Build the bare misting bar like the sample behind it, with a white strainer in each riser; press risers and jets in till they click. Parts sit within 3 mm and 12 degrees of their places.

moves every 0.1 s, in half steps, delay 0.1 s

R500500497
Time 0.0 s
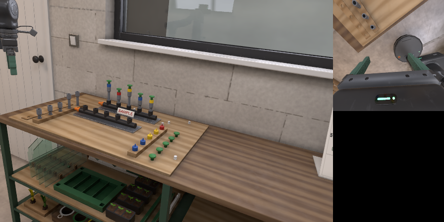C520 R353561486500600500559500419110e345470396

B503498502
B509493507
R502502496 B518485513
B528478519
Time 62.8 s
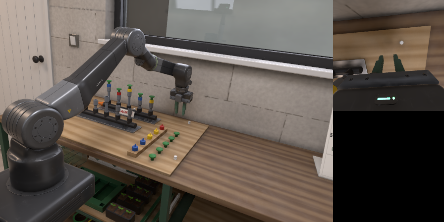C520 R534614550506599514591500459029e470522480

R548522512503500497500
R527516508
R512504502
R502500499
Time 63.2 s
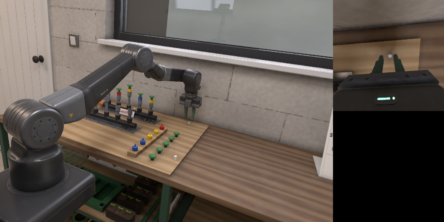C520 R546619553507599516591500459029e476535483

hold
hold
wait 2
R496498500
hold
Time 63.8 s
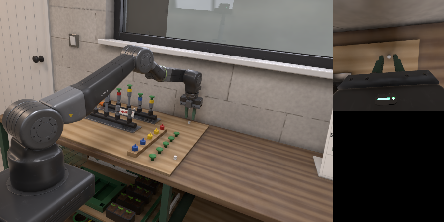C520 R546619553507598516591500459029e477536483

hold
hold
R499512498
R500526496
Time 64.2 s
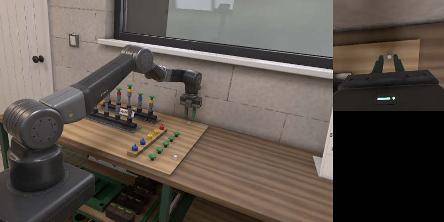C520 R546619554507598516591500459029e477536483

R500526496
R499516498
hold
hold
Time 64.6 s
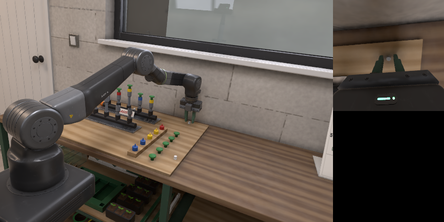C520 R546625553507598516591500459029e477538484

R497498499500500500480
hold
hold
hold
hold
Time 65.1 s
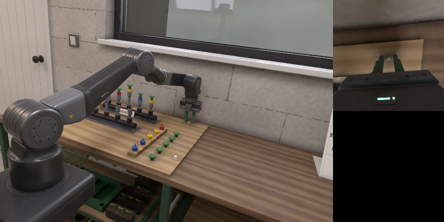C520 R546625553507599516591500459016e477538484

hold
hold
R497492499
R497484497
R490466487
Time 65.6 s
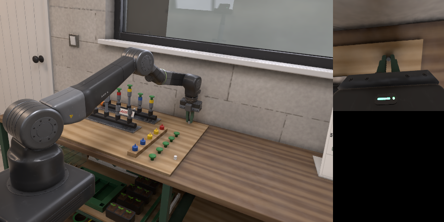C520 R546624553507599516591500459012e477538484

R479450476
R461430469
R441422466
R424420469
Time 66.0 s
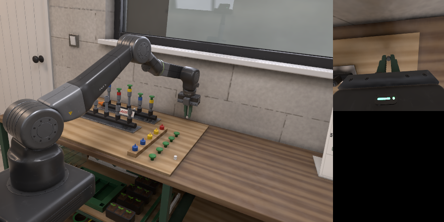C520 R541613548507598516591500459012e474526480

R414430471
R406440476
R403446480
R398450484
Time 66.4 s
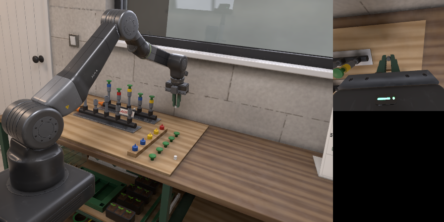C520 R522599543508598516591500459012e461506472

R397456486
R393462488
R391468489
R391470489
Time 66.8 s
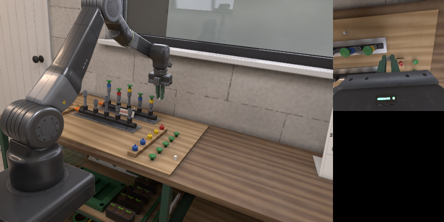C520 R500590540508598516591500459012e448493464

R390474491
R390478491
R388482492
R388484492
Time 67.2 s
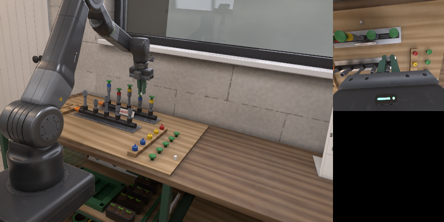C520 R477585538508598516591500459012e435485458

R388486492
R390492491
R392496491
R401500491
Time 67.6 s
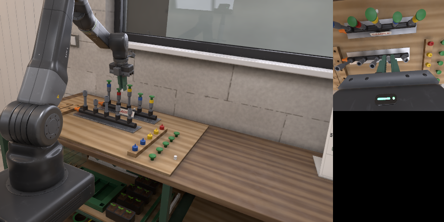C520 R453583537508598516591499459012e424480452

R416502490
R442504491
R466502492
R485500495
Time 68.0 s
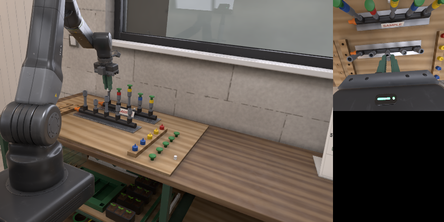C520 R437584535507598516591500459012e417478449

hold
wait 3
R501500497
R503500497
hold
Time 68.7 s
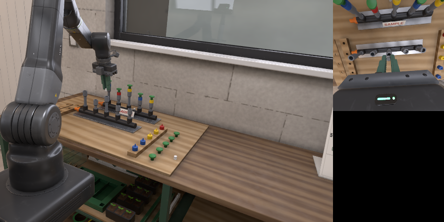C520 R436584535507599516591500459012e416478448

hold
hold
R501516497
R501532497
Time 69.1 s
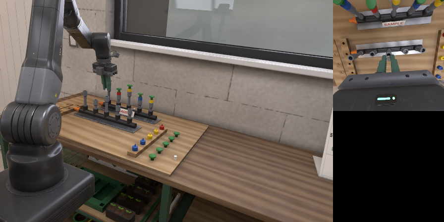C520 R436584535507598516591500459012e417478448

R501532497
R499522498
R499516498
R499512498
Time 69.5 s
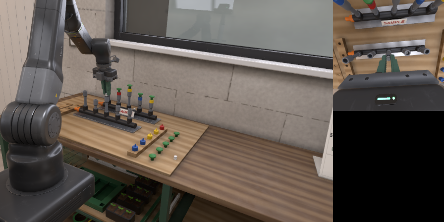C520 R436591535507599516591500459012e417479451

hold
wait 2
R501498497500500500510
hold
hold
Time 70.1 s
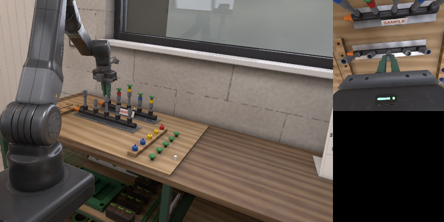C520 R436592535507599516591500459012e417480452

hold
hold
hold
R501494497
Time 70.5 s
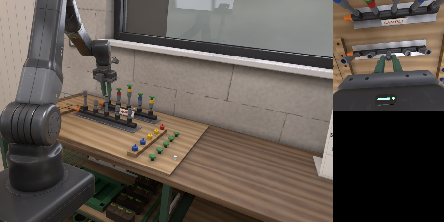C520 R436592535507599516591500459022e417480452

R501486497
R509480490500500500507
R522480476
R544486456
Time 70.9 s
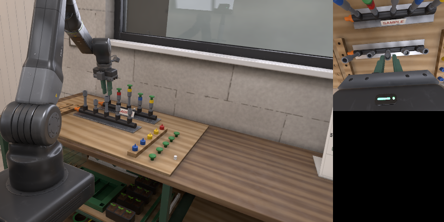C520 R438589534507599515591500459024e417479451

R565496438498500501500
R579504428496500502500
R580512426496500502500
R580518426496500502500
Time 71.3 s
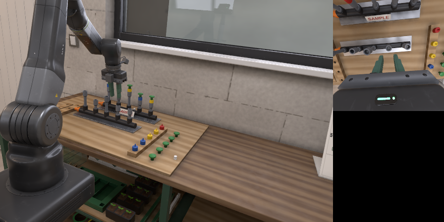C520 R452589521506599514591500459029e422476444

R580520426494502502500
R580520426494502502500
R578522427494500502500
R578524427
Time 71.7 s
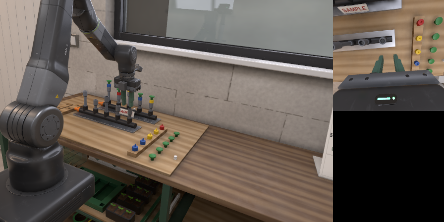C520 R469594506504599511591501459029e429475440

R578528427494500500500
R579528428494500500500
R579530428494500502500
R576530427494500502500
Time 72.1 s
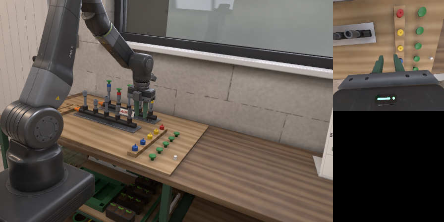C520 R486600491503600507591501459029e437476439

R576532427494500500500
R575532430496500500500
R575534430496500500500
R575538430496500500500
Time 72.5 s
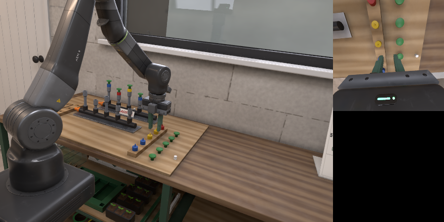C520 R503607475501600504591501459029e448479439

R574540433496500502500
R567538438496500502500
R558536446
R543530458497500499500
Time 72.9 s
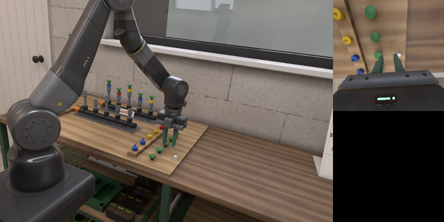C520 R518615462500600501591501459029e462484439

R527520471
R514510486
hold
hold
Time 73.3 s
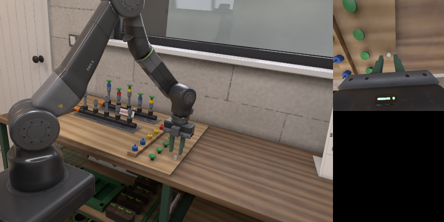C520 R524620457500600501591500459029e469488438

hold
R497498499
hold
R496498500
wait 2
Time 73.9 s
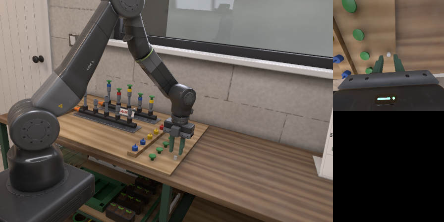C520 R524620457500600500591500459029e469488438

hold
R497512499
R499526498
R499526498
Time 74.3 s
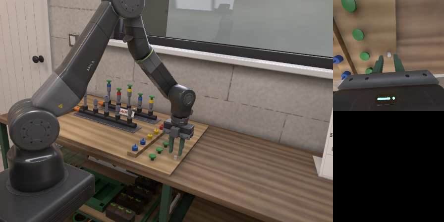C520 R523622457500600500591500459029e470489439

R499516498
R497508499
hold
hold
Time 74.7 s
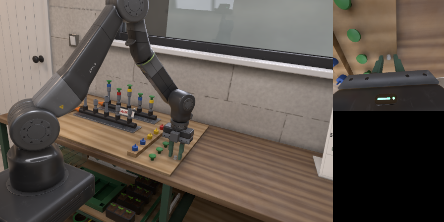C520 R524625457500600500591500459029e472491440

R497496499500500500480
hold
hold
hold
hold
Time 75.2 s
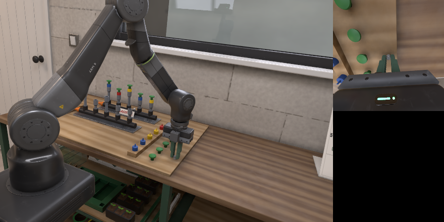C520 R524625456500600500591500459012e472491440

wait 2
R497494499
R497484499
R493464503
R484446509
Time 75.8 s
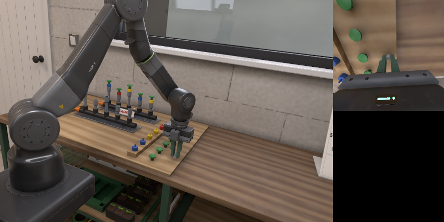C520 R523623457500600500591500459012e471490440

R467430525
R447422539
R430426551
R423438556
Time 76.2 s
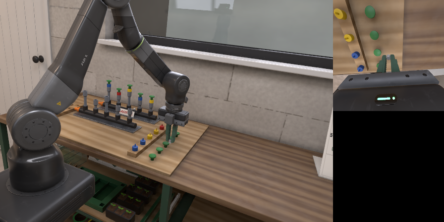C520 R515608463500600500591500459012e460483437

R419448560
R416454563
R415462566
R414466564
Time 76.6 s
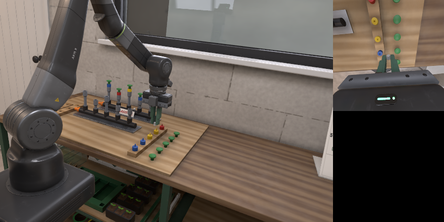C520 R498597476500600500591500459012e445476435

R413470566
R411472567
R411474567
R413476566
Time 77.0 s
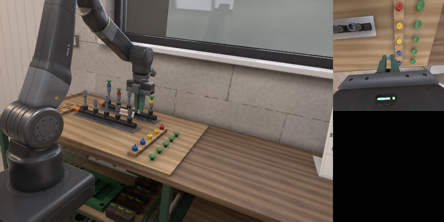C520 R479591490500600500591500459012e435474435

R413480566
R412482569
R412484569
R411486567
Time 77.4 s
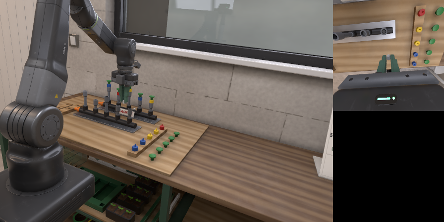C520 R461587505500600500591500459012e427474437

R411486567
R411488567
R412490569
R411492567500500500500
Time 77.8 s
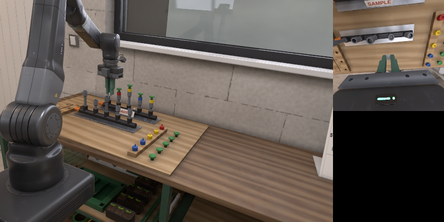C520 R441584520500600500591500459012e421476443

R411494567
R411496567
R411498567
R413500566
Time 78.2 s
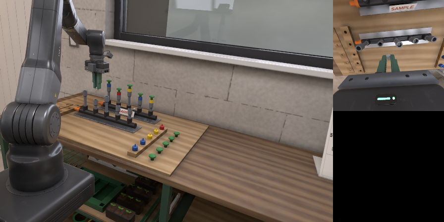C520 R422583535501600500591499459012e413480452

R422500558
R434502549
R454502534
R474502520
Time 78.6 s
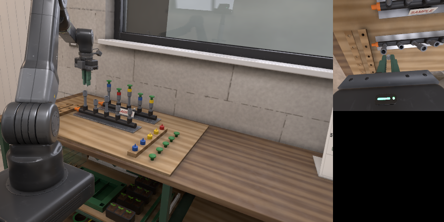C520 R406584547501600500591499459012e406486462

R490500506
hold
hold
hold
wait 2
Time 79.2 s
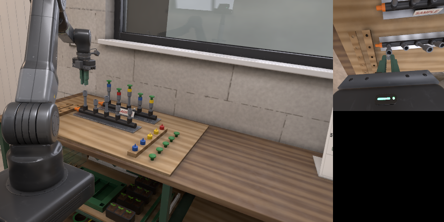C520 R404584549500600500591500459012e404488464

R505498496
hold
hold
hold
R500514496
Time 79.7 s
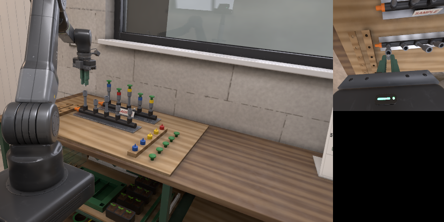C520 R404584549500600500591500459012e405488464

R500530496
R500532496
R501524497
R501516497
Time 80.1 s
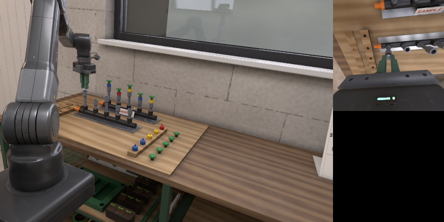C520 R404590548500600500591500459012e404489466

R501512497
hold
hold
hold
